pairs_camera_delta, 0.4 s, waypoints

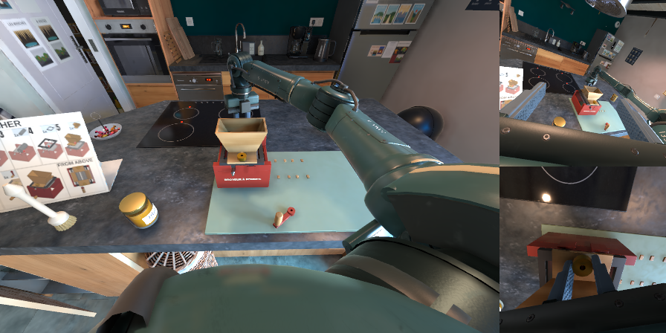R -28 -152 640, 0 72 69, 94 -24 25, 28. L -491 4 20, 44 -57 69, 88 13 -45, 110. Base. Head -28 44. Camera 493, 0 -72 -69

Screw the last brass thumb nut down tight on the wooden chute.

R: position x=+0 y=+0 z=+1 rotation rx=+0.7 ry=+37.4 rz=+36.0 grip=-11 | L: position x=+0 y=+0 z=+0 | base forward=+0 left=+0 turn_left=+0.0
